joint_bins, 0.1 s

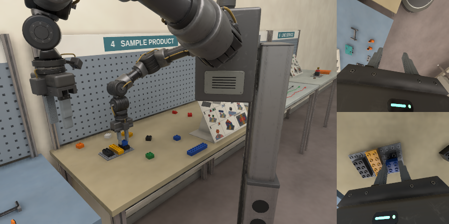R joints 74 11 -109 68 -64 -7 1, 546 -130 47, 0 0 -100, -54 -84 0, 31. L joints 137 55 -136 117 -74 19 -146, 440 420 379, 0 0 -100, -93 36 0, 54. Torso joints 930. Base. Camera 53 870 575, 22 -92 -32, -97 -23 -3

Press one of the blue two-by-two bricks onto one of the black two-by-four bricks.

128 128 128 128 128 128 128 0 128 128 128 128 128 128 128 124 128 128 128 128
